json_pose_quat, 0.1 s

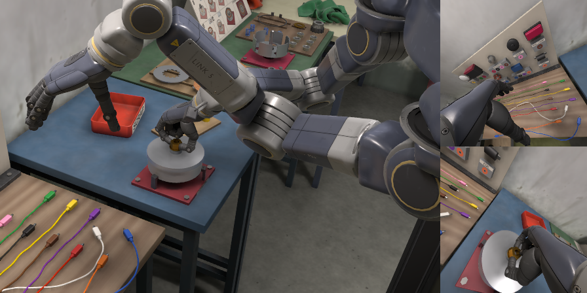R 465 -229 90, 0 0 -100, 89 -46 0, 9, tips 18 30 105, 18 65 106, 6 44 71, -9 40 64, -21 39 58. L 590 67 337, 0 0 -100, -100 0 0, 96, tips 15 12 123, 21 -106 124, 4 -106 125, -13 -107 122, -28 -104 102. Base. Camera 351 742 803, 1 -81 -58, -99 -8 9
{"right": {"position": [0.465, -0.229, 0.090], "rotation": [0.001, -0.853, -0.522, -0.002], "gripper": 0.009, "thumb": [0.018, 0.030, 0.105], "index": [0.018, 0.065, 0.106], "middle": [0.006, 0.044, 0.071], "ring": [-0.009, 0.040, 0.064], "little": [-0.021, 0.039, 0.058]}, "left": {"position": [0.590, 0.067, 0.337], "rotation": [0.000, 0.707, -0.707, -0.002], "gripper": 0.096, "thumb": [0.015, 0.012, 0.123], "index": [0.021, -0.106, 0.124], "middle": [0.004, -0.106, 0.125], "ring": [-0.013, -0.107, 0.122], "little": [-0.028, -0.104, 0.102]}, "base": [0.000, 0.000, 0.000]}

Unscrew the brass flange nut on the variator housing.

{"right": {"position": [0.465, -0.231, 0.089], "rotation": [0.001, -0.741, -0.672, 0.002], "gripper": 0.000, "thumb": [0.021, 0.053, 0.093], "index": [0.023, 0.044, 0.094], "middle": [0.006, 0.044, 0.068], "ring": [-0.010, 0.040, 0.062], "little": [-0.020, 0.040, 0.055]}, "left": {"rotation": [0.000, 0.707, -0.707, -0.001]}}
